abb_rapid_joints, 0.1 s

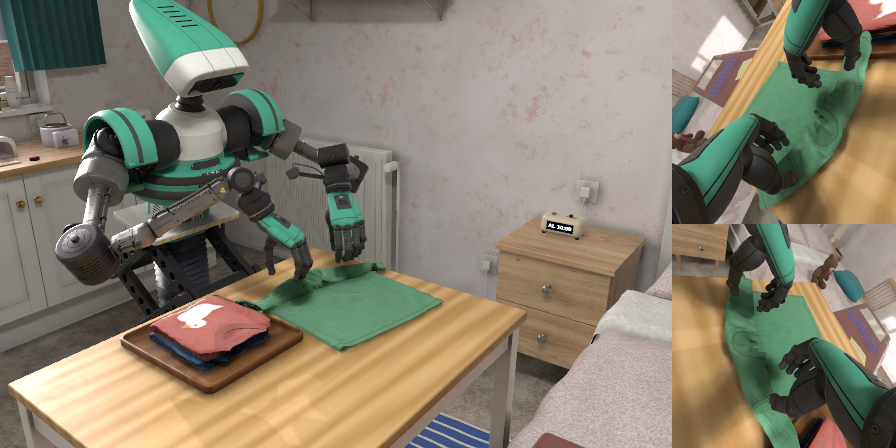R joints 59 42 -46 121 55 -87 25, 479 -91 74, -11 -7 -99, 82 56 -13, 39, tips 15 19 124, 21 74 125, 4 74 125, -13 74 122, -27 77 109. L joints 62 38 -49 116 53 -88 26, 491 69 71, -12 7 -99, -82 55 14, 38, tips 15 -20 124, 21 -73 126, 4 -74 125, -13 -74 122, -28 -76 109. Torso joints 171. Base. Camera 1342 -932 604, -61 72 -33, 77 64 -2
T_ROB_R: MoveAbsJ [59.3,42.2,-46.2,120.8,54.6,-87.5,24.9], vmax, fine, tool0;
T_ROB_R: g_MoveTo 39.2;
T_ROB_R: Set_thumb [15.1,19.5,124.5];
T_ROB_R: Set_index [20.9,73.8,125.0];
T_ROB_R: Set_middle [4.1,73.7,125.2];
T_ROB_R: Set_ring [-12.7,74.2,121.8];
T_ROB_R: Set_little [-27.3,77.0,109.5];
T_ROB_L: MoveAbsJ [62.1,37.7,-49.2,116.5,53.0,-87.8,25.9], vmax, fine, tool0;
T_ROB_L: g_MoveTo 38.3;
T_ROB_L: Set_thumb [14.8,-20.0,124.4];
T_ROB_L: Set_index [21.0,-72.9,125.9];
T_ROB_L: Set_middle [4.0,-73.7,125.3];
T_ROB_L: Set_ring [-12.6,-74.1,121.5];
T_ROB_L: Set_little [-27.7,-75.8,108.9];
Set_torso [171.5];
Set_base [0.0,0.0,0.0];

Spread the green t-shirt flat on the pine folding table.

T_ROB_R: MoveAbsJ [58.3,42.8,-46.3,121.6,53.1,-87.4,27.2], vmax, fine, tool0;
T_ROB_R: g_MoveTo 32.1;
T_ROB_R: Set_thumb [15.7,28.9,122.5];
T_ROB_R: Set_index [21.0,70.2,124.4];
T_ROB_R: Set_middle [4.1,71.8,124.7];
T_ROB_R: Set_ring [-12.7,73.4,121.7];
T_ROB_R: Set_little [-27.2,75.5,109.5];
T_ROB_L: MoveAbsJ [61.5,37.4,-49.7,115.3,51.5,-87.0,26.7], vmax, fine, tool0;
T_ROB_L: g_MoveTo 22.1;
T_ROB_L: Set_thumb [15.3,-29.0,122.9];
T_ROB_L: Set_index [21.0,-69.8,124.9];
T_ROB_L: Set_middle [4.0,-71.6,124.8];
T_ROB_L: Set_ring [-12.6,-73.3,121.5];
T_ROB_L: Set_little [-27.6,-75.1,108.9];
Set_base [0.0,-0.1,0.0];
